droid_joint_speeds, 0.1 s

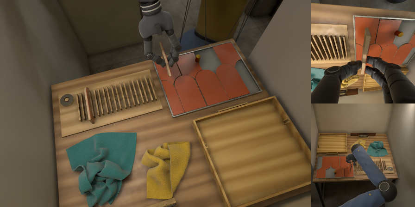R joints 115 27 -111 105 -51 13 37, 792 49 142, 16 37 -92, -73 67 15, 3, tips 0 -12 175, 15 14 178, -15 12 178. Torso joints 527. Base. Camera 1184 265 711, -36 -25 -90, -52 85 -3

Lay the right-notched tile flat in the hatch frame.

[-0.05, -0.05, 0.19, 0.33, 0.02, -0.10, 0.38, 1.00, 0.000, 0.000, 0.000, 0.000, 0.000, 0.000, 0.000, 0.000, 0.000, -0.016, 0.000, 0.000, 0.00]
